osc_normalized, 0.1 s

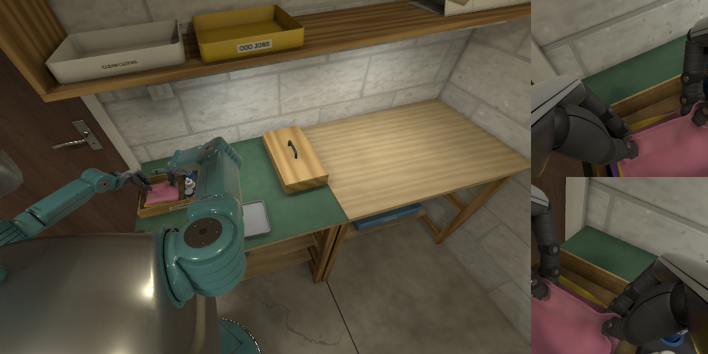R 629 -46 857, -5 40 -91, 100 1 -5, 0, tips 14 38 125, 21 49 125, 2 48 125. L 629 44 861, -5 -41 -91, -100 -1 6, 0, tips 15 -38 126, 20 -51 126, 6 -50 127. Base. Camera -127 -297 1609, 65 -14 -75, -27 -96 -6

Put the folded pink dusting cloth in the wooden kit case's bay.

[0.007, -0.001, 0.000, 0.000, 0.000, 0.000, 1.00, -0.006, -0.075, 0.031, 0.013, 0.075, 0.025, 0.000, 0.056, 0.012, 0.000, 0.000, 0.000, 0.000, 0.000, 0.000, 1.00, -0.012, 0.088, 0.031, 0.006, -0.069, 0.025, 0.000, -0.056, 0.019, 0.000, 0.000, 0.000]
